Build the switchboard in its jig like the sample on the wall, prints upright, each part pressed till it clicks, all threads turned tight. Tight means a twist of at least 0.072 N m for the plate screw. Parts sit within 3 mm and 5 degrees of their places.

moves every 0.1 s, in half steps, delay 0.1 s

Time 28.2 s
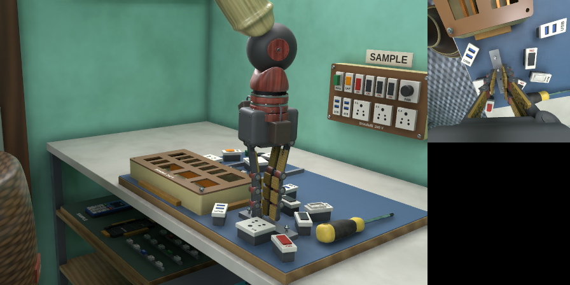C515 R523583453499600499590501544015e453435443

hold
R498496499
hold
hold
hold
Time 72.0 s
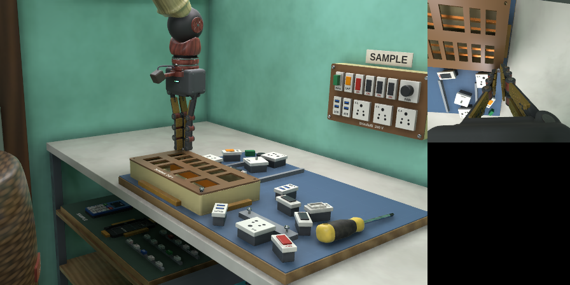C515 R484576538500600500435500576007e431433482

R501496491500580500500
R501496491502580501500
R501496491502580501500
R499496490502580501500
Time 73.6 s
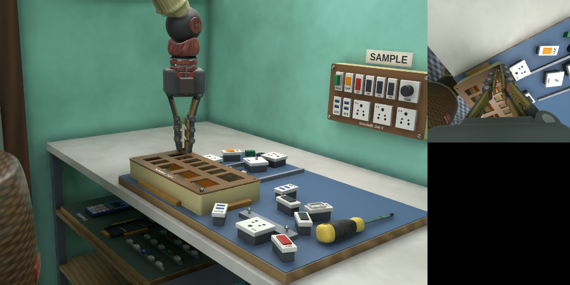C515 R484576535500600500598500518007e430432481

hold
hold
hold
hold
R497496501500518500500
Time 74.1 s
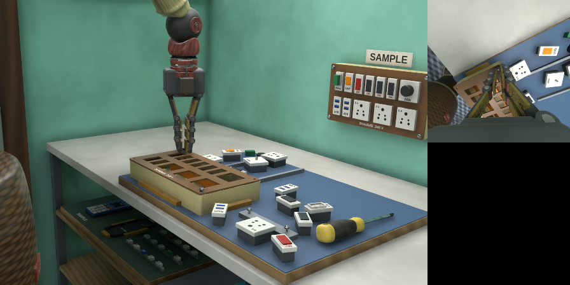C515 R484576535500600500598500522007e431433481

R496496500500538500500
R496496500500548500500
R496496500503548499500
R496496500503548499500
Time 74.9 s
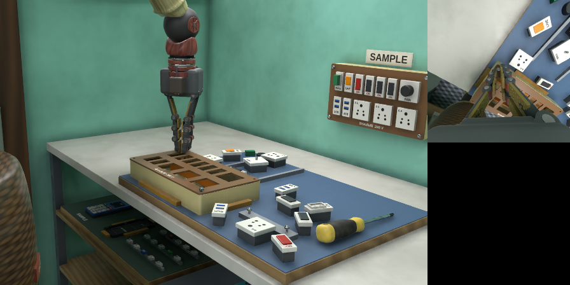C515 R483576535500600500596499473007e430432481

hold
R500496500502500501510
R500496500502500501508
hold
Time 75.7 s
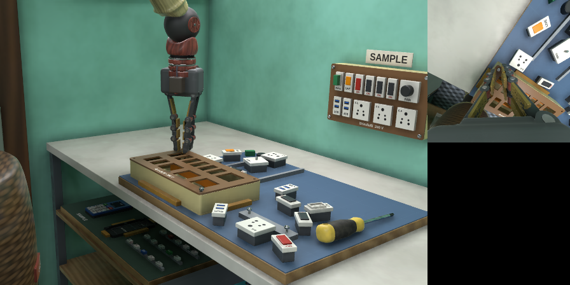C515 R483575536500600500596500472015e430432481

R499472494
R500464493500490500500
R500474486500476500500
R502488475500454500500
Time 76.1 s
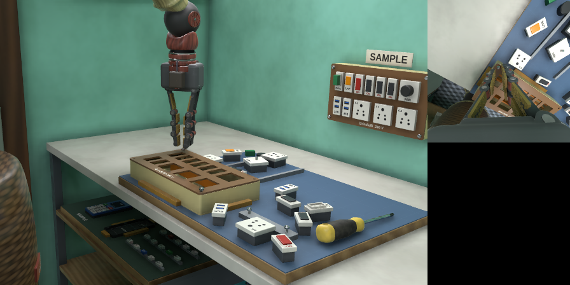C515 R483571535500600500597500477015e428430479

R503496464500432500500
R505496454498412499500
R507496448499400497500
R506496445501394498500
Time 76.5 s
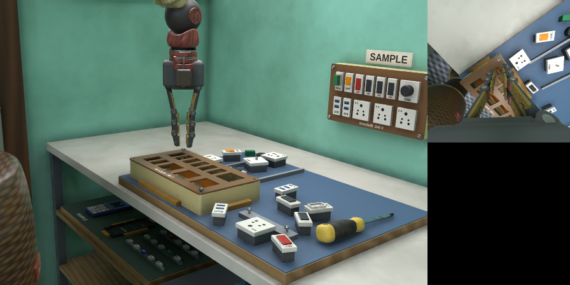C515 R484571529500600500598500518015e428429476

R506498445500392500500
R506498445498390499500
R508498446498390499500
R506496445498390499500
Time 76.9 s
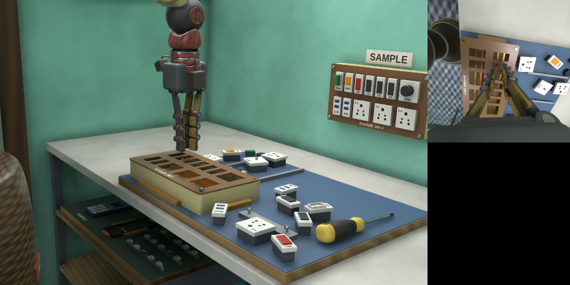C515 R485571519500600501560499580015e428426470

R507496443499392497500
R506496442499392497500
R505498444498390499500
R508496446497390498500
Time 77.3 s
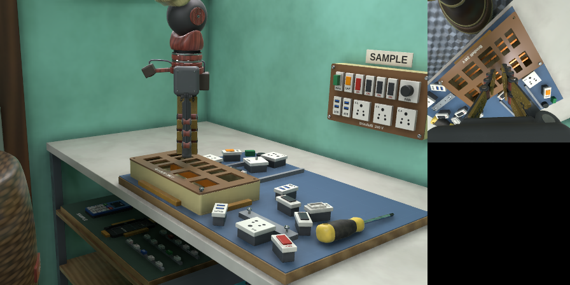C515 R487571507500600501489499599015e428425464

R508498446497390498500
R508496446498392499500
R506496445498392499500
R505498444498390499500
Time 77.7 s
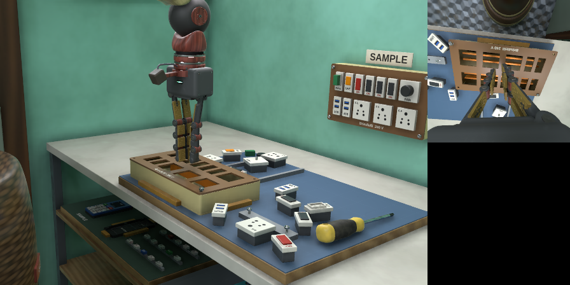C515 R489571497500600501423500564015e428423460

R506498445499390497500
R506496445498390499500
R507496443498392499500
R506498445498390499500
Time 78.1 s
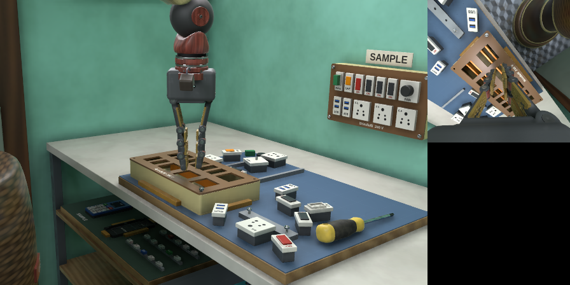C515 R490571485500600501401500484015e428422453

R506498445499390497500
R506498445499390497500
R506496445497392498500
R506496449497398498500
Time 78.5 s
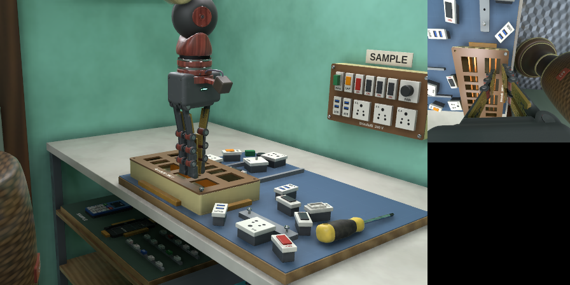C515 R492571475500600501433501426015e428421450

R505496454498408499500
R505498463498428499500
R502498475498452499500
R500498486498474499500
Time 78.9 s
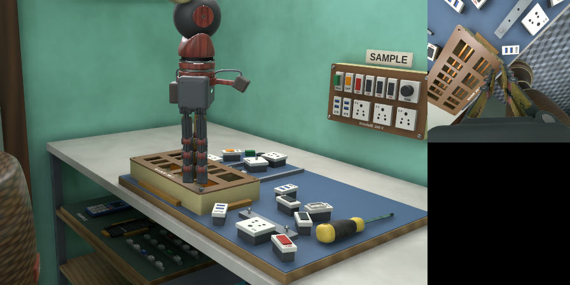C515 R493571466500600500494500400015e428421446

R499496494500490500500
R499496497
R499496497500500500500
hold
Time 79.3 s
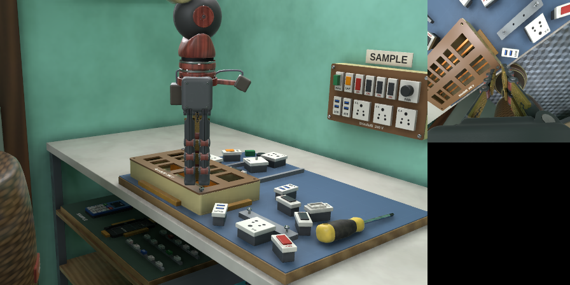C515 R493571465500600500501500400015e428421446

R498498499
R499502502
R501508503
R500510500
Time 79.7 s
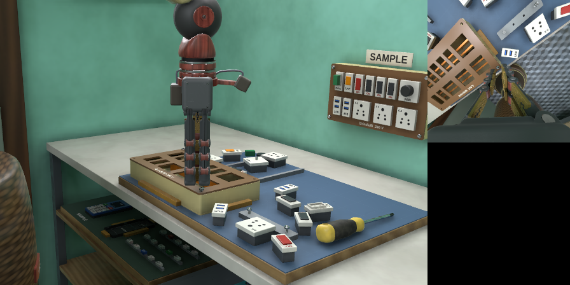C515 R493571465500600500502500400015e428421446

R499510497
R499508497
R498508499
R498506499
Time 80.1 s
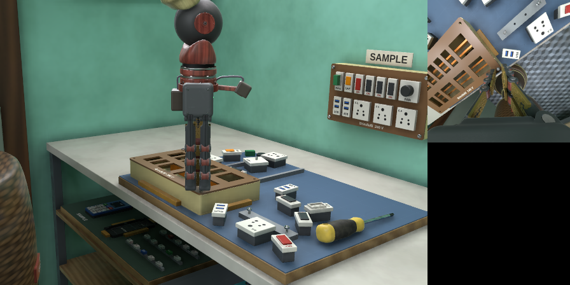C515 R494574465500600500502500400015e430422446

hold
hold
R499498497500500500493
hold
hold
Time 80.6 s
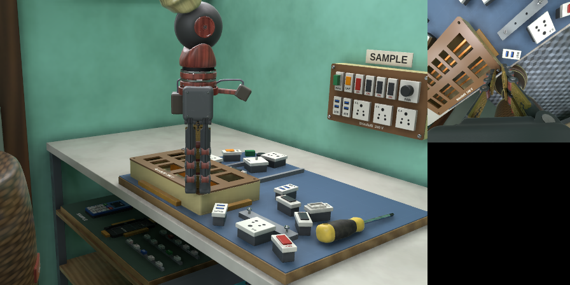C515 R494575465500600500502500400015e431423447

hold
R497496498
R497496498500500500497
hold
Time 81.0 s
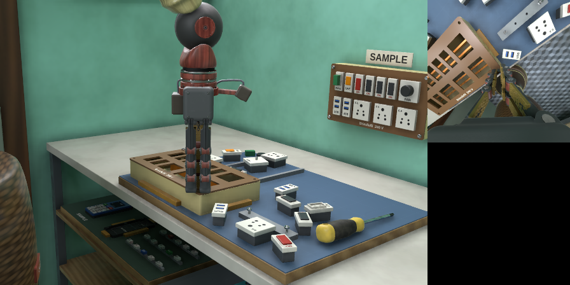C515 R494575465500600500502500400008e431423447

hold
hold
hold
R497496501502550501500
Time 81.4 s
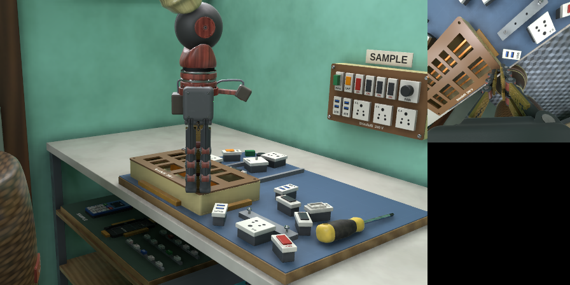C515 R494575465500600500502500400007e431423447

R498496503502598501500
R500496504502624501500
R502496504502628501500
R502496504502628501500
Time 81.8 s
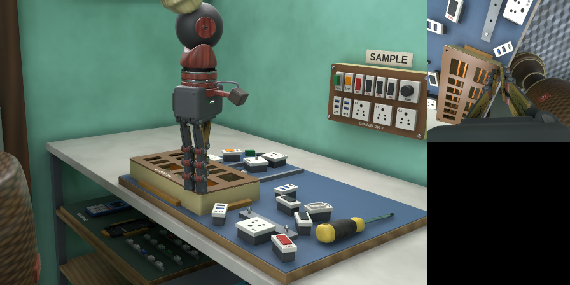C515 R494575466500600500441500419007e431423447

R503496502502628501500
R504496500502626501500
R506496499502626501500
R507496497502626501500
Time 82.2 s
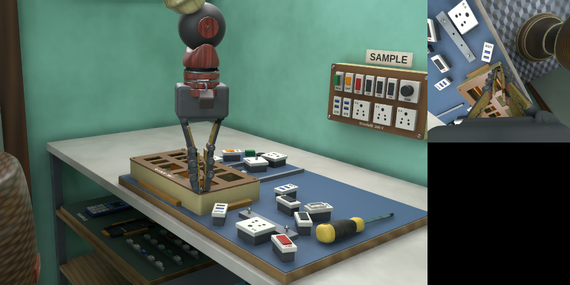C515 R495575467500600500400500505007e432424448

R508496495502628501500
R506496494502628501500
R504496493500628500500
R504496490501626498500
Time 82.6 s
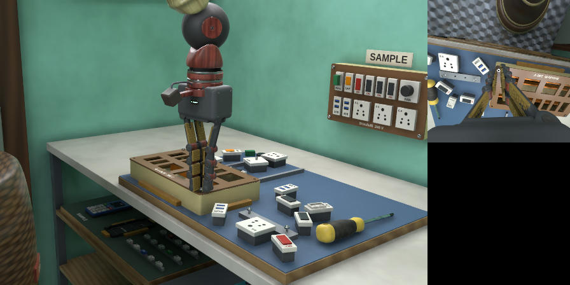C515 R496575466500600500441500581008e433424447

R504496490501626498500
R501496491502626501500
R499498490502628501500
R496498491502628501500
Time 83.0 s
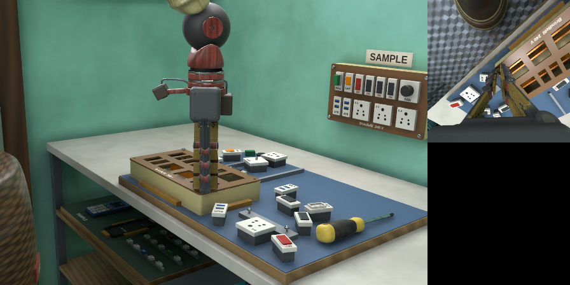C515 R497575465500600500514500599008e433424447

R494498491500626500500
R494498491500626500500
R491498492502626501500
R490498494502628501500
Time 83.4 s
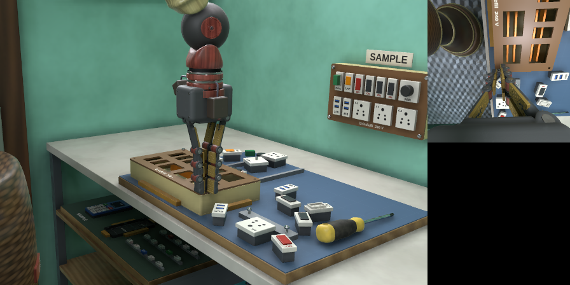C515 R496575464500600500591500542007e433424446

R490498496502628501500
R489498498500626500500
R489498498500626500507
R490498501502626501500
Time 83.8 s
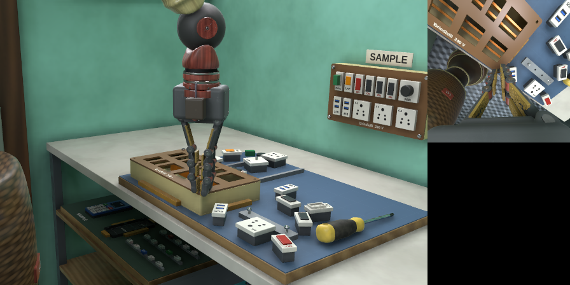C515 R495575464501600500594500466007e432423446

R492498502502618501500
R494498501502578501500
hold
R499496497500506500500
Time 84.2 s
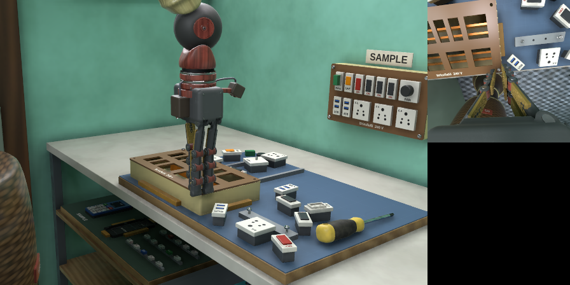C515 R494575464500600500553500415015e431423446

R499496497
hold
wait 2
R500496496500452500500
R503494495500402500500
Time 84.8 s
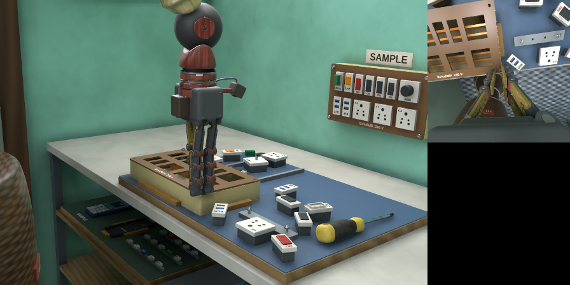C515 R494575464500600500552500415015e431423446

R506494494498374499500
R506496494498374499500
R505498496498374499500
R507498497500374500500
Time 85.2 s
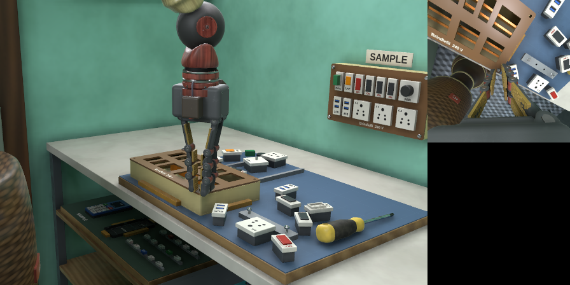C515 R495575464500600500597500474015e431423446

R506496499500372500500
R504496500500372500500
R502496504498372499500
R502498504498374499500
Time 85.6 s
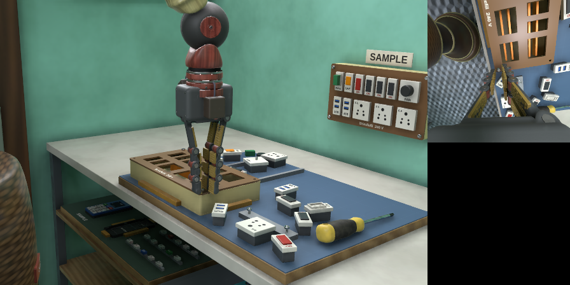C515 R496575464500600500581500558015e432423446

R501498506498374499500
R501496506500374500500
R500496504500374500500
R498496503501374498500
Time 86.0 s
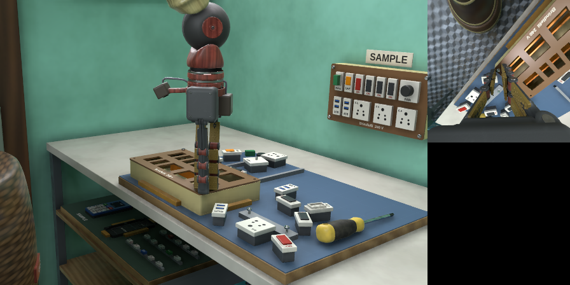C515 R497575466500600500496500600015e433424447

R495498504499372497500
R495496504498372499500
R493496503498372499500
R492496502500374500500
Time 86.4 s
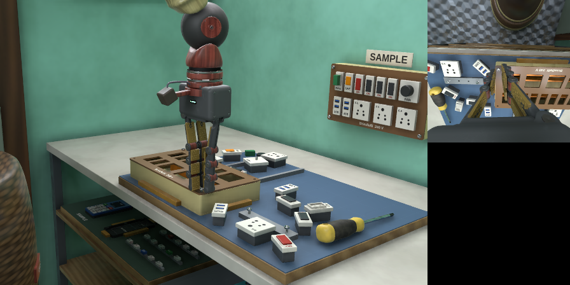C515 R496575466500600500427500568015e432424447

R491498499500374500500
R489498498498374499500
R490498496498372499500
R492496495498372499500
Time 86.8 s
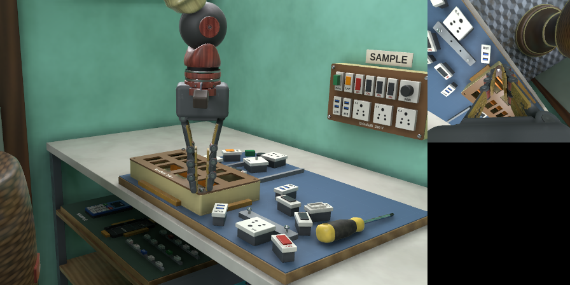C515 R495575467500600500401500487015e432423448

R493498493500374500500
R494498491500374500493
R494498491500374500500
R496498491499382497500
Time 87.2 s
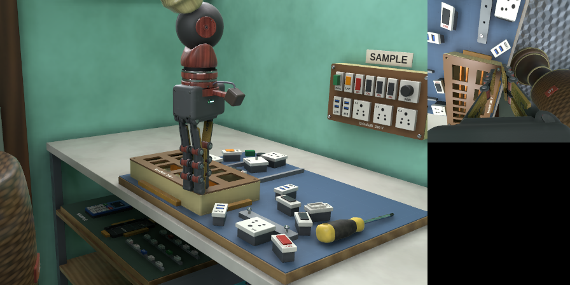C515 R494575466500600500447500415015e431423447

R497498493499422497500
R498498496500466500500
hold
hold
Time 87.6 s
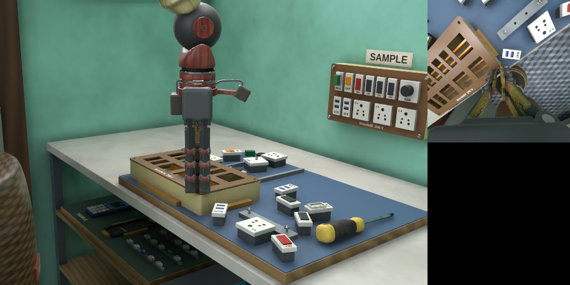C515 R493575465500600500502500400008e431423447

hold
hold
hold
R499496502500550500500
R500496504502600501500
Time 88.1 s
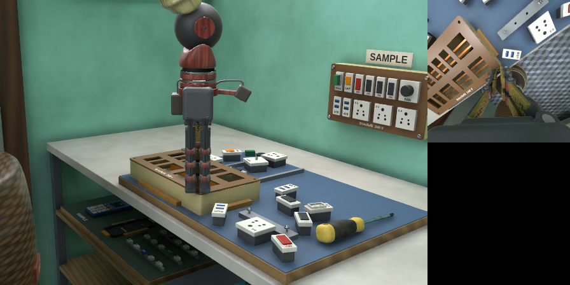C515 R493575465500600500491500400008e431423447

R501496506502626501500
R502496504502626501500
R505496503502626501500
R506496502502628501500
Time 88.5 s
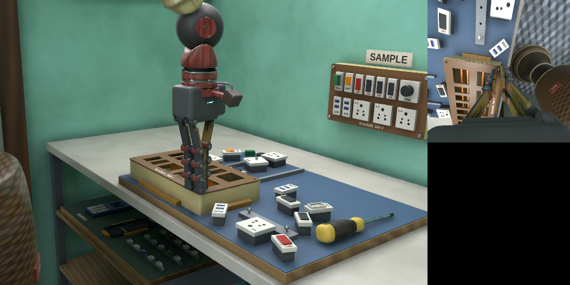C515 R494575467500600500425500434008e431423447

R506496499502628501500
R506498499500628500500
R505498496500626500500
R506498494501626498500
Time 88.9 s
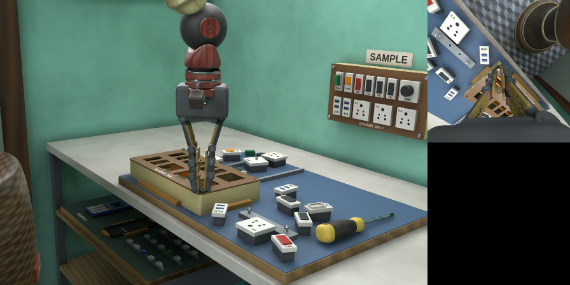C515 R496575467500600500402500517008e432424448

R504498493503628499500
R503498492502628501500
R501498491502628501500
R501498491502626501500
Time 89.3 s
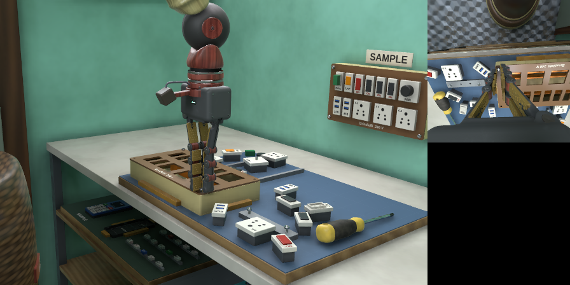C515 R497575466500600500461500592008e433424447

R499498490502626501500
R496498491502628501500
R495498490500628500500
R494498491500626500500
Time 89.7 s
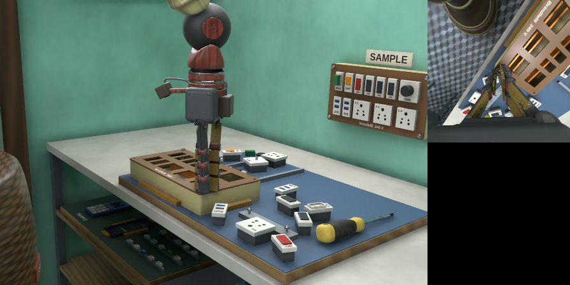C515 R497575464500600500547500588008e433424446

R493498493502626501500
R492498495502628501500
R490498496502628501500
R490498496502626501500
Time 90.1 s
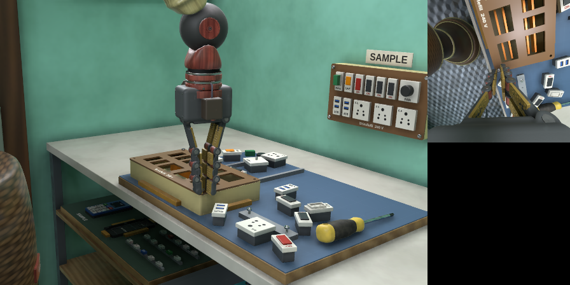C515 R496575464500600500595500530008e432423446

R491498499502626501500
R490498501502628501507
R492498502502628501500
R493498503502620501500
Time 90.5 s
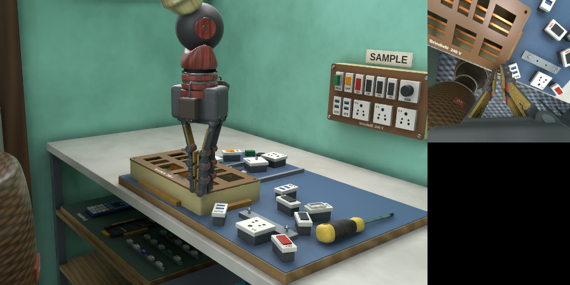C515 R494575464501600500577500436008e431423446

R496498502502578501500
hold
hold
R499498497500500500500
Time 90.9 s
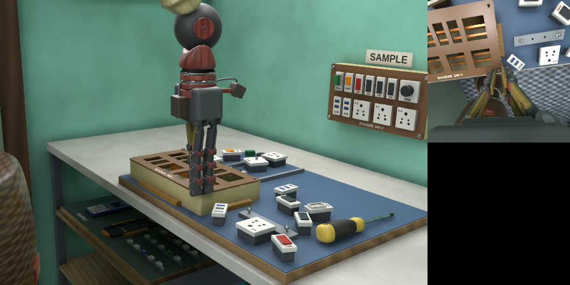C515 R494575464500600500551500414015e431423446

hold
hold
hold
R500496496500450500500
R502496494500402500500
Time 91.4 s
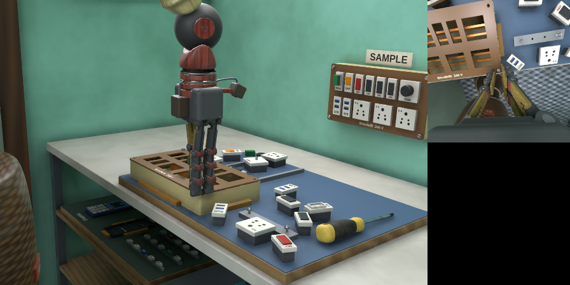C515 R494575464500600500560500420015e431423446

R504496493498376499500
R506496494498374499500
R507496497498372499500
R506496499500372500500
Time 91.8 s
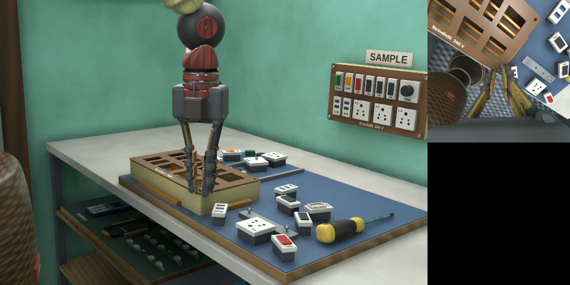C515 R495575464500600500600500495015e432423446

R506496499500372500500
R504496500498374499500
R503498502498374499500
R502498504498372499500
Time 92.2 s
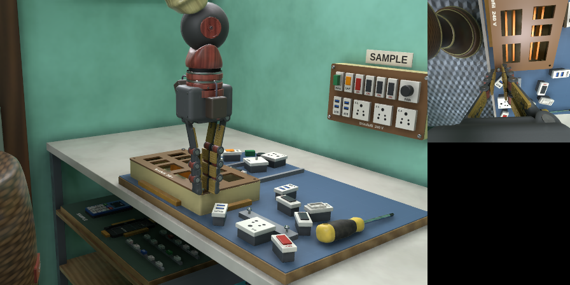C515 R496575464500600500575500566015e432423446

R502496504500372500500
R501496506500372500500
R500496504500374500500
R497498505498374499500
